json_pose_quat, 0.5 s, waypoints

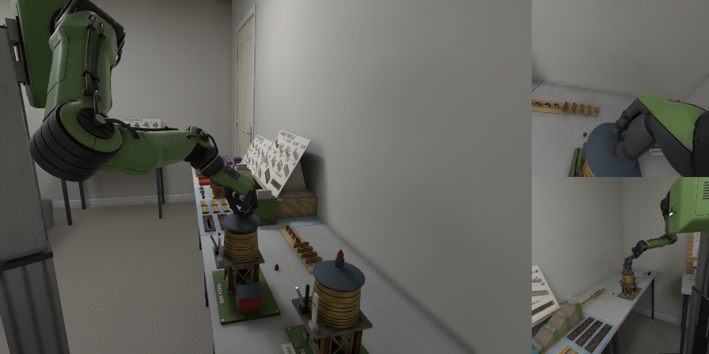R 340 -349 236, 22 13 -97, 62 -79 4, 10, tips 14 29 125, 24 54 126, 6 56 125, -10 43 57. Base. Camera -116 -920 524, 66 70 -26, 73 -68 3
{"arm": {"position": [0.340, -0.349, 0.236], "rotation": [0.024, -0.937, -0.325, -0.125], "gripper": 0.010, "thumb": [0.014, 0.029, 0.125], "index": [0.024, 0.054, 0.126], "middle": [0.006, 0.056, 0.125], "ring": [-0.010, 0.043, 0.057]}, "base": [0.000, 0.000, 0.000]}

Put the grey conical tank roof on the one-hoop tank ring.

{"arm": {"position": [0.342, -0.348, 0.227], "rotation": [0.010, -0.925, -0.368, -0.093], "gripper": 0.000, "thumb": [0.016, 0.038, 0.123], "index": [0.022, 0.046, 0.123], "middle": [0.006, 0.054, 0.125]}}
